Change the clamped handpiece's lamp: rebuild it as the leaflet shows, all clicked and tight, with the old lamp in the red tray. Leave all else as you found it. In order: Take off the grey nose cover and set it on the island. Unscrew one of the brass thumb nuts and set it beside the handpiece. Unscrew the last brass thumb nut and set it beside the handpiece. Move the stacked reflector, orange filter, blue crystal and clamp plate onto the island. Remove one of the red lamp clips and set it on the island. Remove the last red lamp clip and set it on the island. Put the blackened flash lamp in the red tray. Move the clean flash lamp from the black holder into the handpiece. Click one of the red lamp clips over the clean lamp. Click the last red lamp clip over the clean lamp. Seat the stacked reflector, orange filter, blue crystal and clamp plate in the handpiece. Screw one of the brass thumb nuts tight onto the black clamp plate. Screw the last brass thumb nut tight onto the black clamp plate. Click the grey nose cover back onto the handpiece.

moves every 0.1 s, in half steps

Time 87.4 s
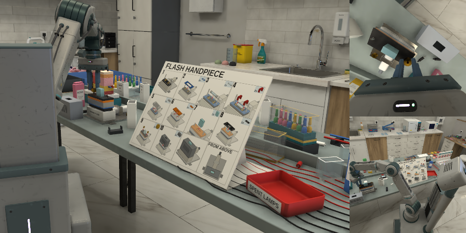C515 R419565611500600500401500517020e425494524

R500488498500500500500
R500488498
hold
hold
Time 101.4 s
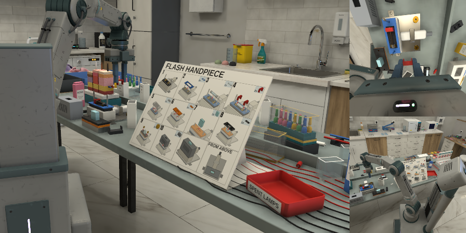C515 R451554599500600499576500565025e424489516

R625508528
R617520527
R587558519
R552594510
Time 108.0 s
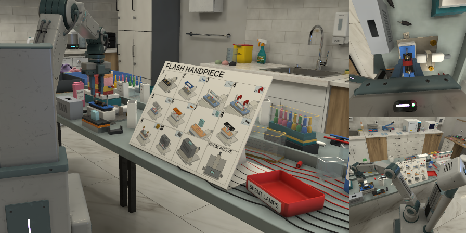C515 R423569606500600500576500565025e415490521

R536408505
R572430512
R607466517
R627492520
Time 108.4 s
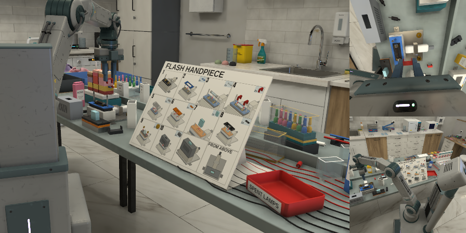C515 R436555608500600500576500565025e419491522

R631502522
R629506520
R623518520
R592554515
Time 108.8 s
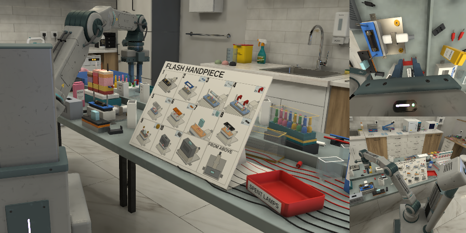C515 R464557613500600499576501565025e431501530

R556592510
R524614503
R508612500
R500598500
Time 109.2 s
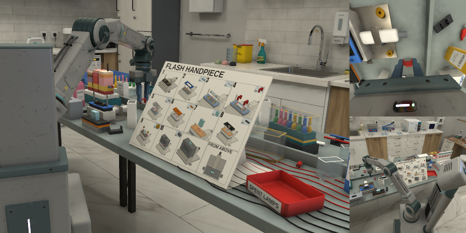C515 R469579613500600499576500565025e435505533

R498580500
R498562500
R500546500
R500524500
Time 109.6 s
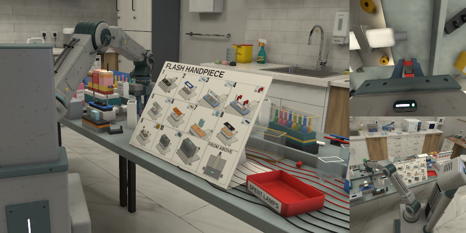C515 R469591614500600500576500565025e436508535

hold
hold
R500502500500500500512
hold
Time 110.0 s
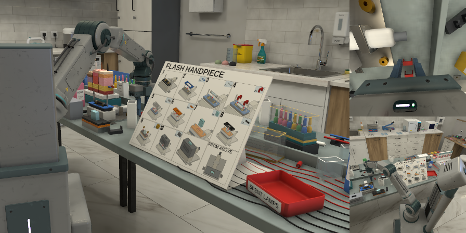C515 R469591614500600500576500565037e436508536

hold
hold
R500494500
R500472500
R500444500
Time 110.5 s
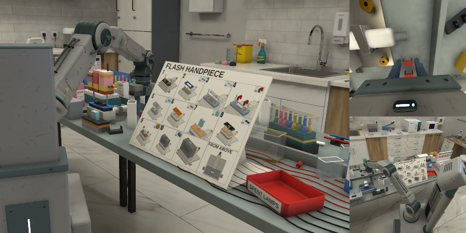C515 R469590614500600500576500565037e436508535

R500410500
R498390498
R488378496
R470382491
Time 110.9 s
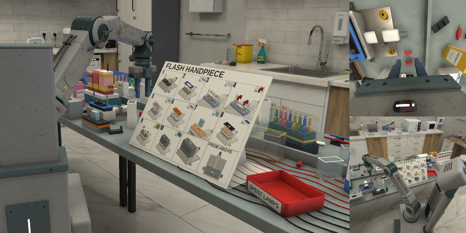C515 R469572613500600500576500565037e434504532

R433416480
R397456467500500500484
R377486460
R375498460
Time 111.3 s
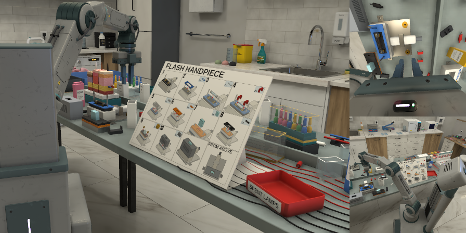C515 R450557608500600500576500565021e424494523

R383510463
R393522467
R423544476
R458560487
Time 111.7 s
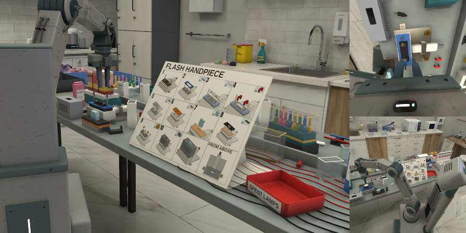C515 R429562601500600500576499565021e416487515

R486560496
R496546498
R500524500
R500510500
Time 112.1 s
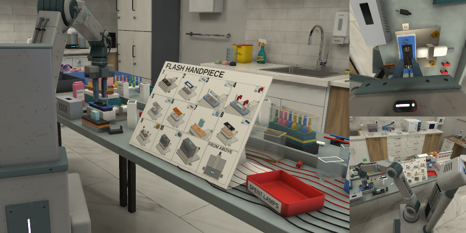C515 R427571600500600500576500565021e416488516

hold
hold
hold
R500514500
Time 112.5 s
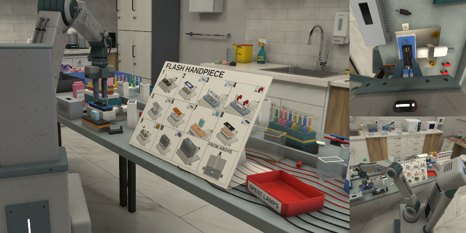C515 R427572601500600500576500565021e416488517

R500528500
R500534500
R500526500
hold
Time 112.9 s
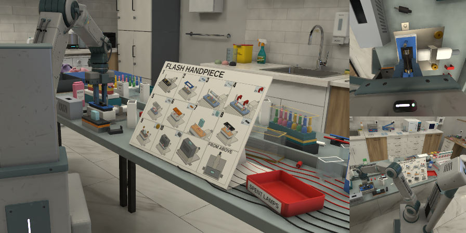C515 R427577600500600500576500565021e416489518

R500504500
hold
R500500500500500500487
hold
hold
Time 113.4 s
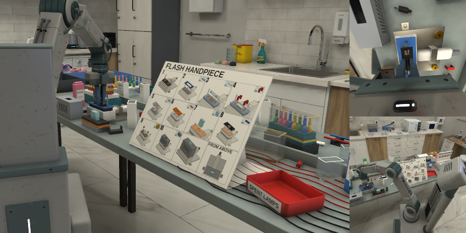C515 R427578601500600500576500565011e416489518

hold
R500500500500500500497
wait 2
R500472500
R500438500
R500400498
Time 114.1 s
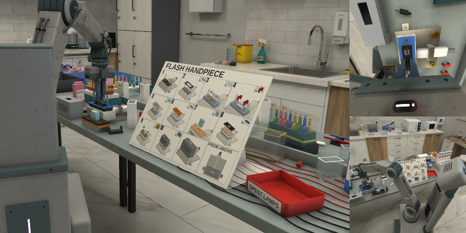C515 R427570601500600500576500565011e416488517

R504384492
R515380472498502500500
R530390445498504500500
R545422415500506500500
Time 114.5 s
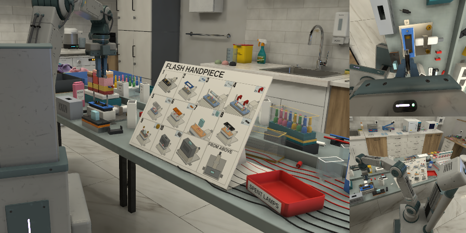C515 R430549595500600500577500564011e415484509

R557456394500506500500
R563482382500506500500
R564494380
R562500380500504500500
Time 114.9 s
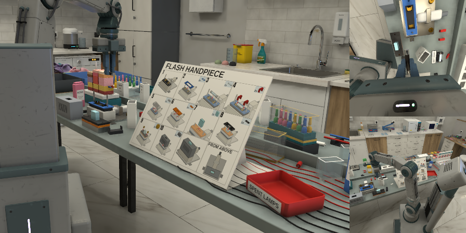C515 R444543570500600501579500561011e413477489

R562500380498506500500
R564500380498506500500
R564500380498504500500
R565500382500504500500
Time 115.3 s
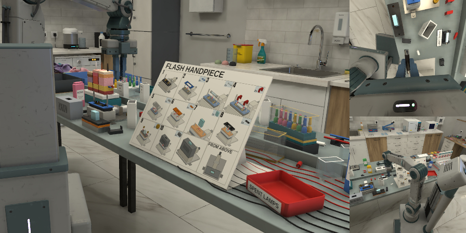C515 R455543548500600500581500558011e410475473

R567500382500504500500
R571500384498506498500
R573500386498506498500
R575500388498506500500
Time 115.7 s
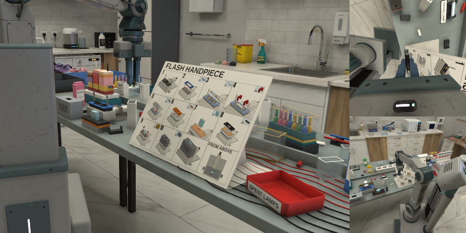C515 R471543522500600500583500555011e406475463

R579500390500504500500e494500494
R583500391500504500500
R583500393500506500500
R583498393
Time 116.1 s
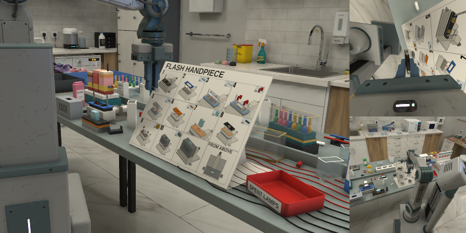C515 R487543499499600501585500552011e407475463

R583500393498504498500
R585500393498506498500
R585500393
R585500393500506500500
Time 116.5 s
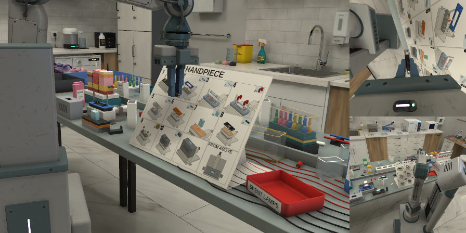C515 R504543477500600500587500550011e415475470

R585500393
R585500393500506498500
R587500395500506498500
R589500397500506498500
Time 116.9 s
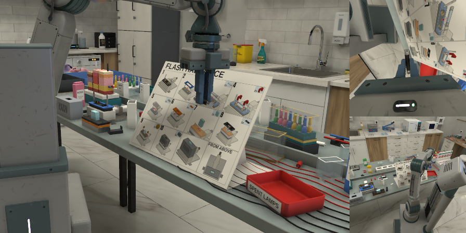C515 R521543456500600500589500546011e433479478

R595502403500504500500
R606502415500504500500
R614500429500506498500
R619502448
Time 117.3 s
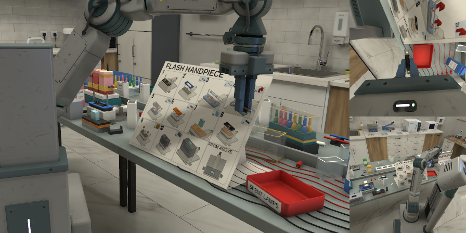C515 R543543439500600500590500543011e460491476

R617506464498504498500
R607532475500504500500
R597564479500506500500
R572594486500506498500
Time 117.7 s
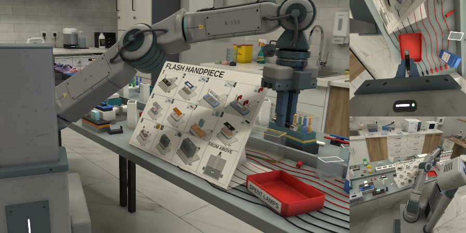C515 R564552433499600500592501540011e482512464

R542610495500504498500
R516604504
R504590504
R500568502
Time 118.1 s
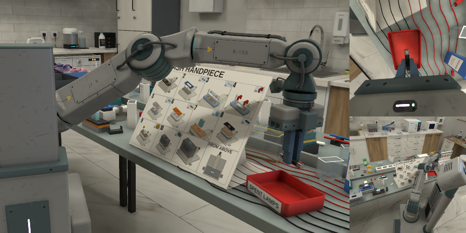C515 R567572433500600500592500539011e486517466

R498550502
R500528500
R500512500
hold
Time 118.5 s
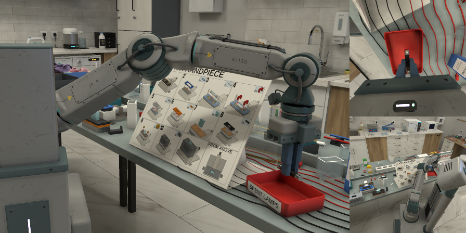C515 R567577433500600500592500539011e486517468

hold
hold
R498520492
R498542484
R498556484
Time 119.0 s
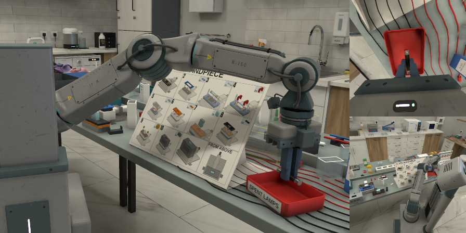C515 R567581432500600500592500539011e486517467

R500554492500502500500
R498544500
R500536502
R500520500
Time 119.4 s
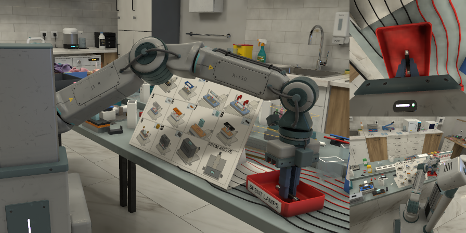C515 R567591431500600500592500539011e488519468

hold
hold
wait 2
R500502500
R500506500
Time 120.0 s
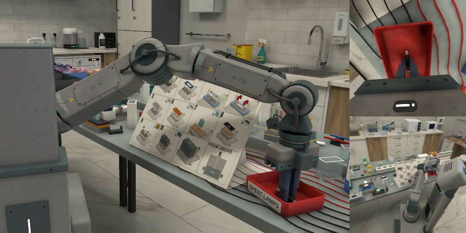C515 R567592431500600500592500539011e488520468

R500510500
R500500500
hold
hold
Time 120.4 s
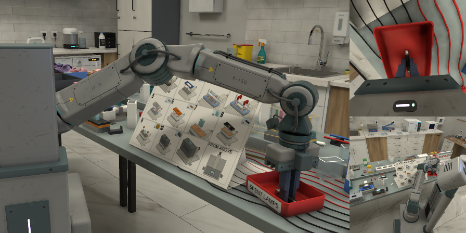C515 R567592431500600500592500539011e488520468

hold
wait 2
R500500500500500500513
hold
hold
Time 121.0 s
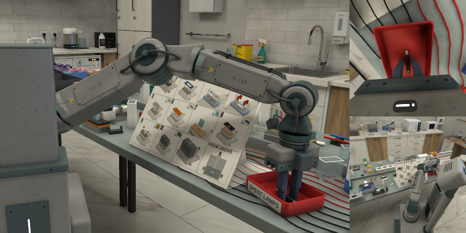C515 R567592431500600500592500539024e488520468

hold
R500496502
R500472502
R500442500
R498408498
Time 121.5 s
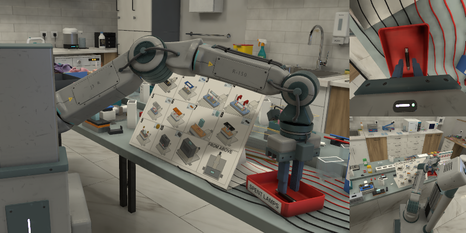C515 R567585431500600500592500539024e487518467

R498384498
R498368500500498500500
R494366502
R472374507500496500500
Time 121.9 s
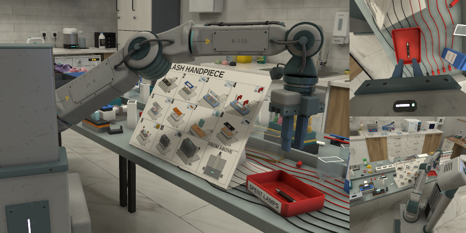C515 R566562431500600500592500539024e485516462

R446384516500496500497
R419416524500496500500
R403454529500496502500e410404561
R391484539500494502500e394404565
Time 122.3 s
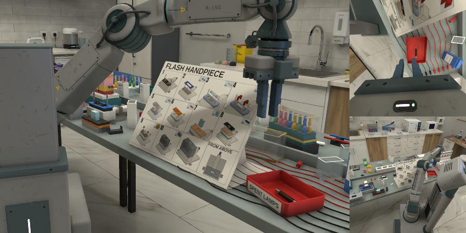C515 R550544436500600500591500542021e472500469

R385492549500494500500
R384498565500494500500
R388500579500496502500
R399502593500494502500
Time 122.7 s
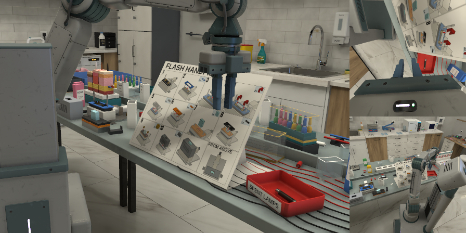C515 R529544448501600500589499545021e446483477

R409500601500494502500
R413500605500494502500
R417500609500496502500
R417500609500496502500
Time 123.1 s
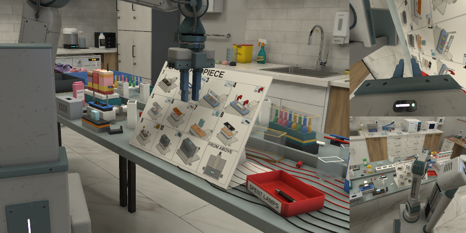C515 R510544471500600500587500549021e424476474

R419498608500494500500
R419500608500494500500
R419500608500494500500
R417500609500494502500
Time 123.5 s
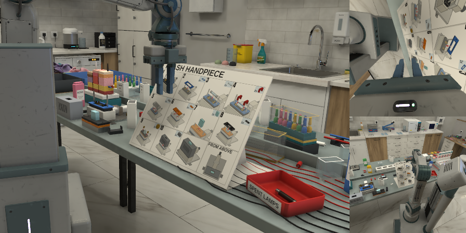C515 R493544493501600500585499553021e410475466

R417498609500494502500
R417500609500496502500
R419500608500496500500
R425500612500494502500
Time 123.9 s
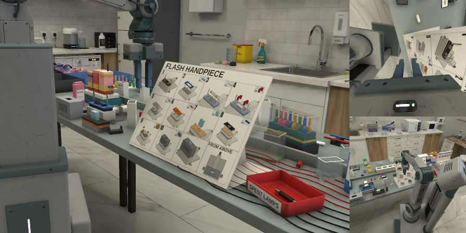C515 R476544515501600499583500555021e406475463

R435498618502494502500
R458500625502494502500
R486502630500494500500
R520500631500494500500
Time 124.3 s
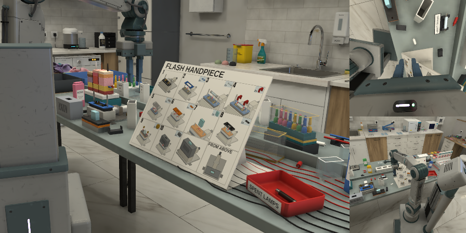C515 R469544537500600499581500559021e411475472

R548500627
R564500620502496500500
R572502618502494500500
R573510616502494500500
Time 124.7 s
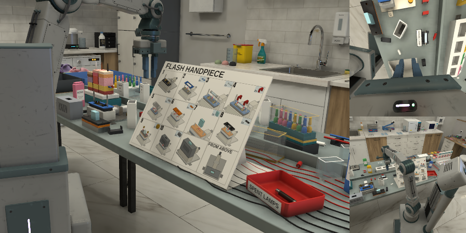C515 R482544565500600499579500562021e423480496

R571522612502494500500e575558604
R563550596502494500500
R550586573502494500500
R531610545
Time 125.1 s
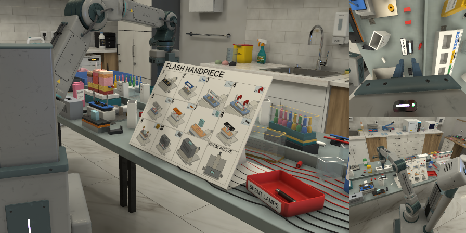C515 R492553582500600500576501565021e436491514

R517620522
R508610504
R502596498
R500574500
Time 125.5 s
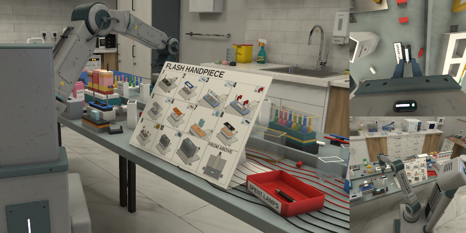C515 R494576585500600500576500565021e439496519

R500554500
R500534500
hold
hold
